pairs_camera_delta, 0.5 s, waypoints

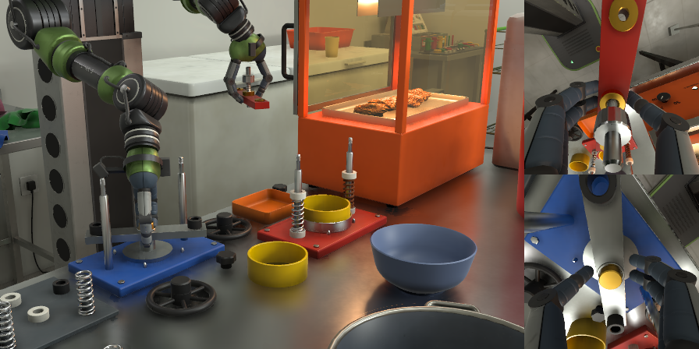R -205 100 1146, 0 96 29, -16 -28 95, 46, tips 0 -32 146, 12 31 146, -12 31 147. L -35 -194 1592, 0 96 29, 95 -10 31, 29, tips 0 25 145, 12 -22 146, -12 -22 146. Base. Camera 488, 0 -96 -29

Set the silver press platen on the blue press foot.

R: position x=-11 y=-70 z=+22 rotation rx=+2.0 ry=+2.5 rz=-5.0 grip=-2 thumb thumb_x=+0 thumb_y=+1 thumb_z=+0 index index_x=+0 index_y=-1 index_z=+0 middle middle_x=+0 middle_y=-1 middle_z=+0 | L: position x=+0 y=-2 z=-1 grip=-15 thumb thumb_x=+0 thumb_y=-33 thumb_z=-15 index index_x=+0 index_y=+30 index_z=-14 middle middle_x=+0 middle_y=+29 middle_z=-14 | base forward=+0 left=+0 turn_left=+0.0
